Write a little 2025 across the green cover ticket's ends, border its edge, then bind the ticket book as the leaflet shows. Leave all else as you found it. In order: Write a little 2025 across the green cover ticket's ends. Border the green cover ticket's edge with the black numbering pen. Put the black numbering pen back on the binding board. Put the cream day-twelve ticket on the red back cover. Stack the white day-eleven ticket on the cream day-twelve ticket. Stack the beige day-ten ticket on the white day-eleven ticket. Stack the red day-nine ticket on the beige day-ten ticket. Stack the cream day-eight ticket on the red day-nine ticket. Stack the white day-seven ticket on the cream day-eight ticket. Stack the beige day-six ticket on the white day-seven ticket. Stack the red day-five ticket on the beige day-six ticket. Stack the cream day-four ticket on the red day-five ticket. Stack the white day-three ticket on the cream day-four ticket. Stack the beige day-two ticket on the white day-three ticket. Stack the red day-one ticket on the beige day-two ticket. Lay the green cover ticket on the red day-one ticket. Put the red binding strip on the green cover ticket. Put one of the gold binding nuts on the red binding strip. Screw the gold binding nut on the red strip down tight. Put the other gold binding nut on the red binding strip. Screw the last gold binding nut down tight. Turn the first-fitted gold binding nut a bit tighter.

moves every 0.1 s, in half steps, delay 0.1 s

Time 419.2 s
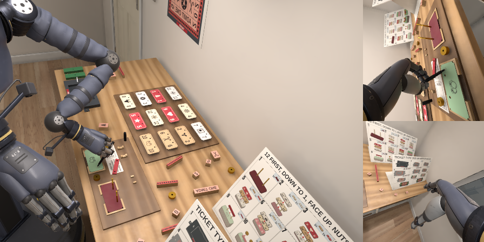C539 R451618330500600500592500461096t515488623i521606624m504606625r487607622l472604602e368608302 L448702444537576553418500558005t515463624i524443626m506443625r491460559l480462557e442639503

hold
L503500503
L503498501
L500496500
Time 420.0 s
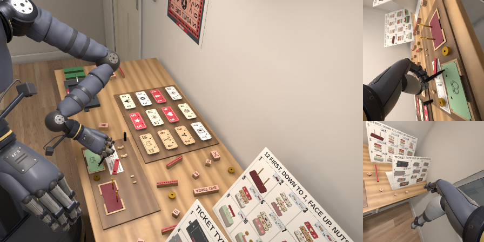C539 R451618330500600500592500461096t515488623i521606624m504606625r487607622l472604602e368608302 L449701444537576553418500558005t515463624i524443626m506443625r491460559l480462557e442639503

hold
hold
L498500501
hold
hold
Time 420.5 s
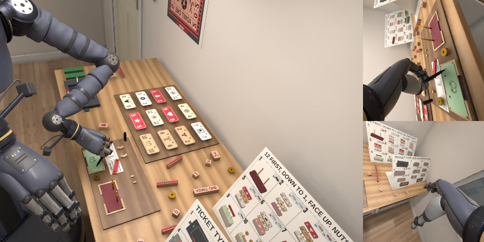C539 R451618330500600500592500461096t515488623i521606624m504606625r487607622l472604602e368608302 L447701443537576553418500558005t515463624i524443626m506443625r491460559l480462557e441639502

hold
L502504499
L503506501
L503506501
L501504502
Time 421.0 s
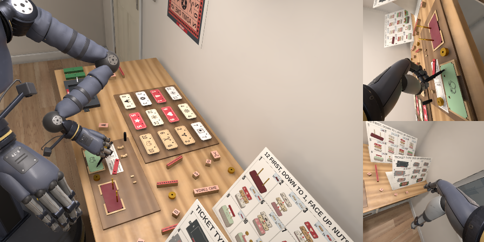C539 R451618330500600500592500461096t515488623i521606624m504606625r487607622l472604602e368608302 L447702443537576553418500558005t515463624i524443626m506443625r491460559l480462557e441640502

L500502500
L499500498
L497500497
hold
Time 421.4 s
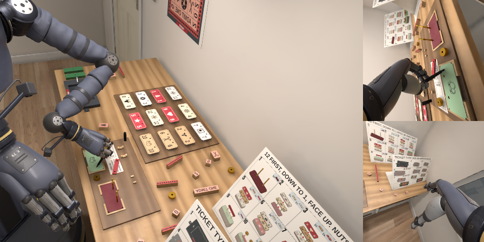C539 R451618330500600500592500461096t515488623i521606624m504606625r487607622l472604602e368608302 L447703443537576553418500558005t515463624i524443626m506443625r491460559l480462557e441640502

L496500499
L496500501
L497500503
L499500504
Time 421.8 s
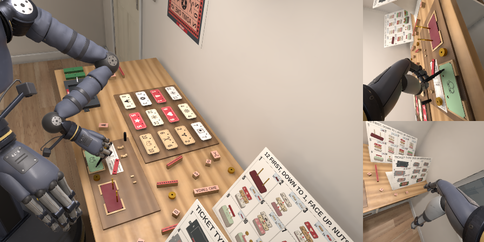C539 R451618330500600500592500461096t515488623i521606624m504606625r487607622l472604602e368608302 L447703443537577553418500558005t515463624i524443626m506443625r491460559l480462557e441640502

L500500506
L502500506
L503500508
L503500508
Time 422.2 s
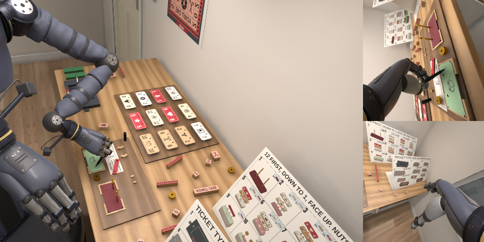C539 R451618330500600500592500461096t515488623i521606624m504606625r487607622l472604602e368608302 L447703445537577553418500558005t515463624i524443626m506443625r491460559l480462557e441640503

L501500504
hold
L497500499
L495500498
L495500498
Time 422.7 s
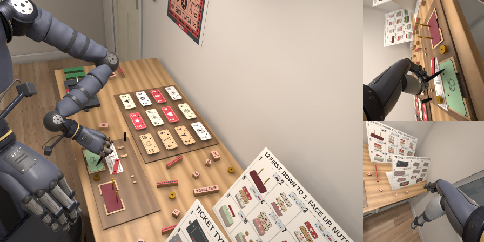C539 R451618330500600500592500461096t515488623i521606624m504606625r487607622l472604602e368608302 L447703445537576553418500558005t515463624i524443626m506443625r491460559l480462557e441640503

L495500498
L495498498
L497496497
L499494498
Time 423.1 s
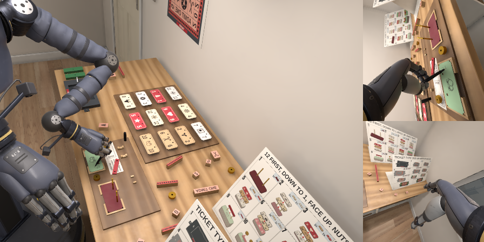C539 R451618330500600500592500461096t515488623i521606624m504606625r487607622l472604602e368608302 L446702444537576553418500558005t515463624i524443626m506443625r491460559l480462557e441640503

L499494498
L497496491e506500487
L494500483
L495504487
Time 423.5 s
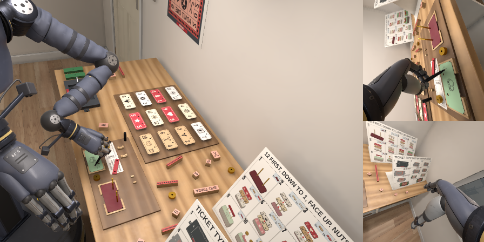C539 R451618330500600500592500461096t515488623i521606624m504606625r487607622l472604602e368608302 L445701443537577553418500558005t515463624i524443626m506443625r491460559l480462557e441640500

L499506496
L501504502
L501502504
L504502505
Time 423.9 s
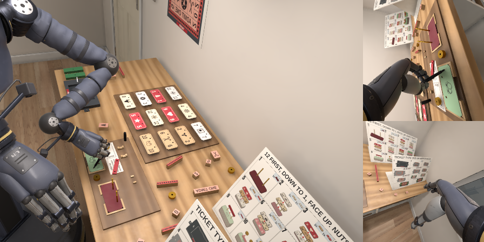C539 R451618330500600500592500461096t515488623i521606624m504606625r487607622l472604602e368608302 L445702442537576553418500558005t515463624i524443626m506443625r491460559l480462557e441641500

L506502504
L505500502
hold
L499500503
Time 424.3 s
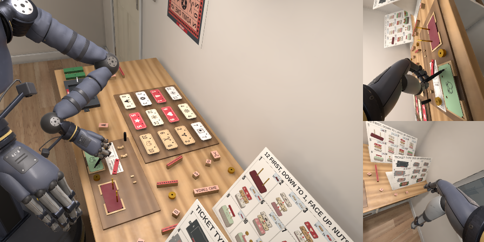C539 R451618330500600500592500461096t515488623i521606624m504606625r487607622l472604602e368608302 L446703442537576553418500558005t515463624i524443626m506443625r491460559l480462557e441640501

L498500505
L498500505
L498500501
L497500499
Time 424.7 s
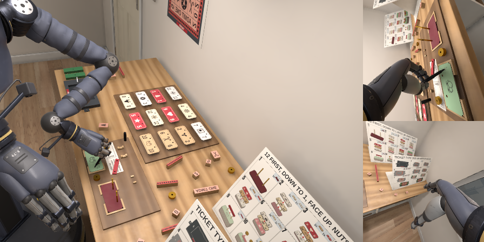C539 R451618330500600500592500461096t515488623i521606624m504606625r487607622l472604602e368608302 L446703443537577553418500558005t515463624i524443626m506443625r491460559l480462557e441640501

L497500497
L497500497
L496500499
L497500503
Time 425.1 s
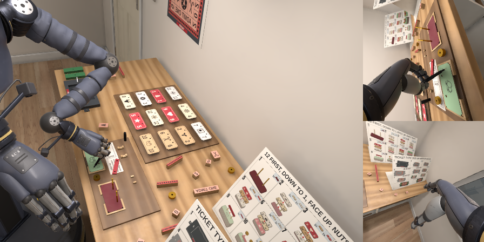C539 R451618330500600500592500461096t515488623i521606624m504606625r487607622l472604602e368608302 L445703443537577553418500558005t515463624i524443626m506443625r491460559l480462557e441641501

L497500503
L498500505
L499500504
L502500506
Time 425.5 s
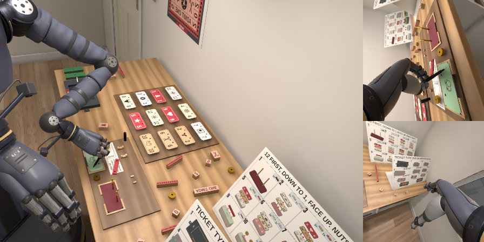C539 R451618330500600500592500461096t515488623i521606624m504606625r487607622l472604602e368608302 L444703443537577553418500558005t515463624i524443626m506443625r491460559l480462557e441641502

L503500503
L504500501
L506500498
L504498499
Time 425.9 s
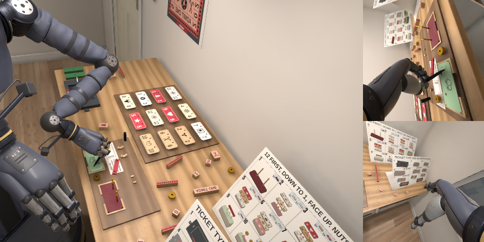C539 R451618330500600500592500461096t515488623i521606624m504606625r487607622l472604602e368608302 L445703444537576553418500558005t515463624i524443626m506443625r491460559l480462557e441640502

L499496498
L497494499
L496494501
L491494516
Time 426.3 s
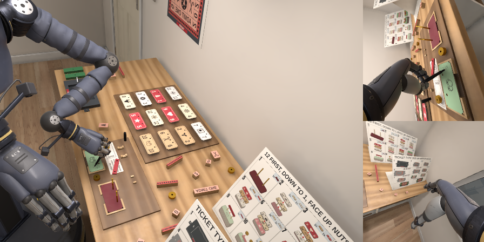C539 R451618330500600500592500461096t515488623i521606624m504606625r487607622l472604602e368608302 L445702444537576553418500558005t515463624i524443626m506443625r491460559l480462557e441640502

L482498534
L476500547e493492534
L473500550e492490537
L474500552e488490538
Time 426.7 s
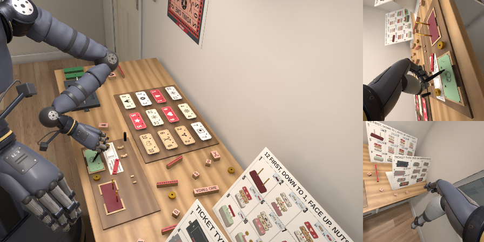C539 R451618330500600500592500461096t515488623i521606624m504606625r487607622l472604602e368608302 L441701451537576553418500558005t515463624i524443626m506443625r491460559l480462557e439639509

L473500550e486490539
L476500545e487492536
L478500540e489492529
L487500524500500500500
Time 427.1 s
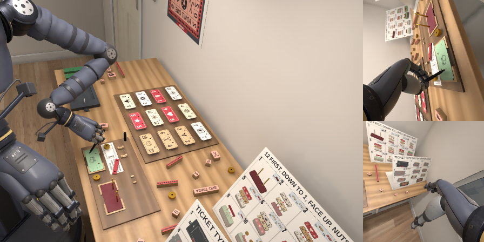C539 R451618330500600500592500461096t515488623i521606624m504606625r487607622l472604602e368608302 L435701462537577553418500558005t515463624i524443626m506443625r491460559l480462557e436637517

L496500508
hold
hold
hold
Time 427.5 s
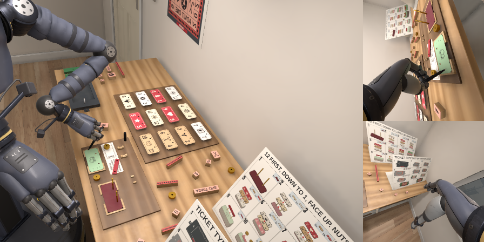C539 R451618330500600500592500461096t515488623i521606624m504606625r487607622l472604602e368608302 L434701464537577552418500558005t515463624i524443626m506443625r491460559l480462557e436636518

hold
L501502502
L501506502
L501508502
L501506502
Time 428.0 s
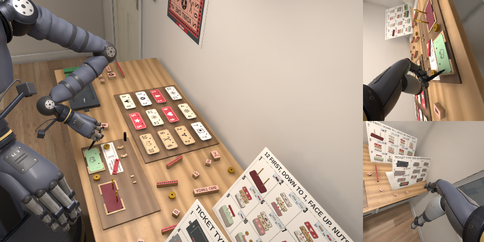C539 R451618330500600500592500461096t515488623i521606624m504606625r487607622l472604602e368608302 L435702464537577553418500558005t515463624i524443626m506443625r491460559l480462557e436637518

hold
hold
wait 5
L501500502
L501500504
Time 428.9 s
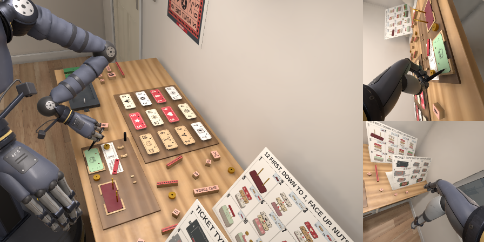C539 R451618330500600500592500461096t515488623i521606624m504606625r487607622l472604602e368608302 L435703464537577553418500558005t515463624i524443626m506443625r491460559l480462557e436636518

L503500503
L505500502
L504500501
L504500499
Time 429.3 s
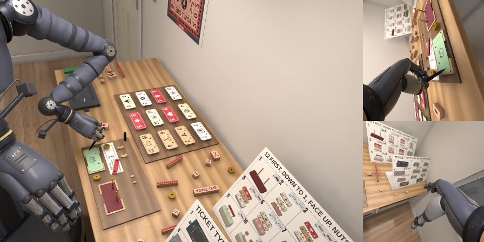C539 R451618330500600500592500461096t515488623i521606624m504606625r487607622l472604602e368608302 L435703465537577553418500558005t515463624i524443626m506443625r491460559l480462557e436636519

L503500497
L501500496
L498500494
L498500494
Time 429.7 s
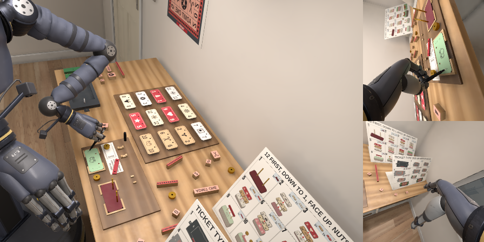C539 R451618330500600500592500461096t515488623i521606624m504606625r487607622l472604602e368608302 L436703464537577552418500558005t515463624i524443626m506443625r491460559l480462557e436636518

L498500494
L498500494
hold
hold
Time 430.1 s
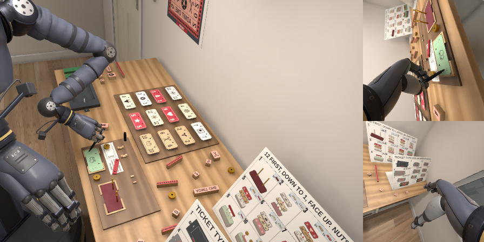C539 R451618330500600500592500461096t515488623i521606624m504606625r487607622l472604602e368608302 L435703463537577553418500558005t515463624i524443626m506443625r491460559l480462557e436637517

L501500502
L503500501
L505500502
L505500502
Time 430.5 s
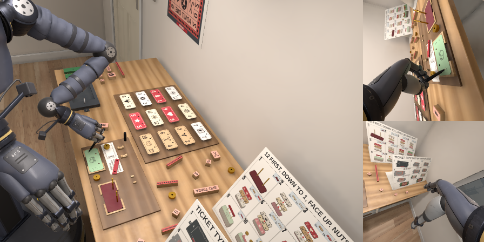C539 R451618330500600500592500461096t515488623i521606624m504606625r487607622l472604602e368608302 L436703463537577553418500558005t515463624i524443626m506443625r491460559l480462557e436637517

L503498501
L499496498
L499494498
L500494500
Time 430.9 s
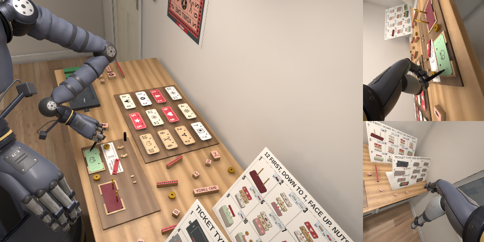C539 R451618330500600500592500461096t515488623i521606624m504606625r487607622l472604602e368608302 L436702463537577552418500558005t515463624i524443626m506443625r491460559l480462557e436636517

L501498508
L503500516
L503504514
L502504506
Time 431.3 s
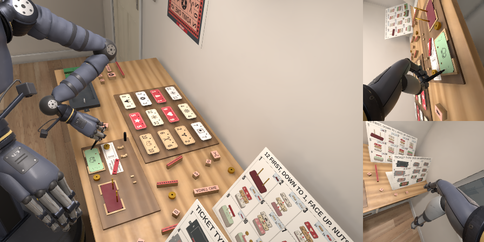C539 R451618330500600500592500461096t515488623i521606624m504606625r487607622l472604602e368608302 L437702465537577553418500558005t515463624i524443626m506443625r491460559l480462557e436635520

L501504502
L501504502
L500502500
L497500499
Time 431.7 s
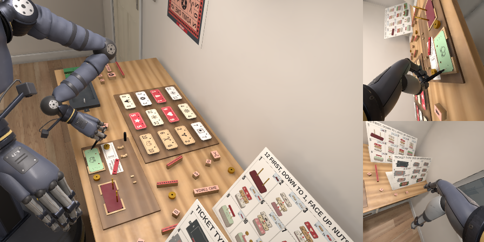C539 R451618330500600500592500461096t515488623i521606624m504606625r487607622l472604602e368608302 L437703465537577553418500558005t515463624i524443626m506443625r491460559l480462557e436635520

L497500497
L499500496
L501500496
L502500493
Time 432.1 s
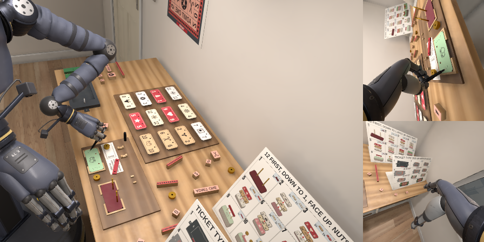C539 R451618330500600500592500461096t515488623i521606624m504606625r487607622l472604602e368608302 L437703465537577553418500558005t515463624i524443626m506443625r491460559l480462557e436636519

L502500495
L503500497
L503500497
L504500499
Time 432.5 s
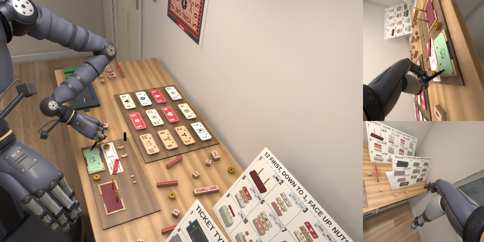C539 R451618330500600500592500461096t515488623i521606624m504606625r487607622l472604602e368608302 L437703464537577553418500558005t515463624i524443626m506443626r491460559l480462557e436636519

L504500501
L503500503
L501500504
L499500504
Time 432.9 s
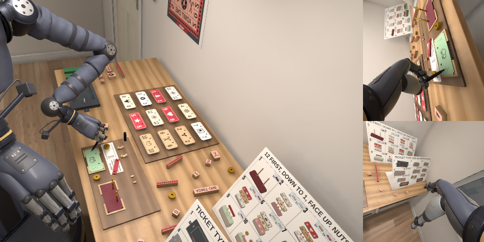C539 R451618330500600500592500461096t515488623i521606624m504606625r487607622l472604602e368608302 L438703464537577553418500558005t515463624i524443626m506443625r491460559l480462557e436635519

L499500504e504496499
L498500505
L498500505
L496500506
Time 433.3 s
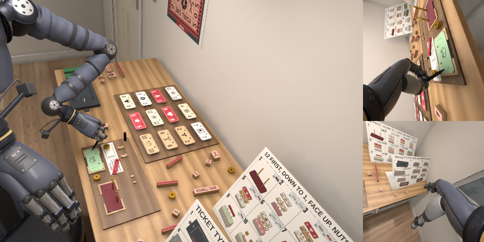C539 R451618330500600500592500461096t515488623i521606624m504606625r487607622l472604602e368608302 L438703465537577552418500558005t515463624i524443626m506443625r491460559l480462557e436635519

L495500504
L496500501
L497500499
L497500497
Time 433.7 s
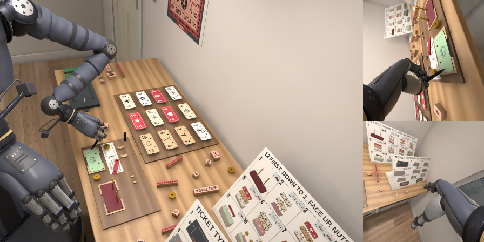C539 R451618330500600500592500461096t515488623i521606624m504606625r487607622l472604602e368608302 L437703465537577553418500558005t515463624i524443626m506443625r491460559l480462557e436635520

L497498497
L497496497
L497494499
L500494500
